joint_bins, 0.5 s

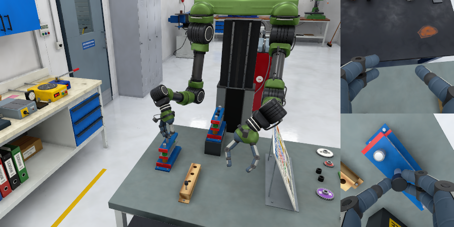R joints 22 1 114 38 -102 116, 461 -306 1035, -2 -2 -100, -57 -82 3, 14, tips 0 -15 144, 12 15 146, -12 16 146. L joints -3 41 69 44 -83 75, 807 96 1167, 57 -10 -82, -17 -99 0, 54, tips 0 36 146, 12 -35 146, -12 -35 146. Torso joints 783. Base. Camera 1632 105 1760, -85 -29 -43, -31 95 -1

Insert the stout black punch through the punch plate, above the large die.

128 125 118 127 139 119 0 128 128 128 128 128 128 128 127 127 128 128 128 128 128 128 110 128 128 128 128 128 128 128 128 128 128 128 128 128
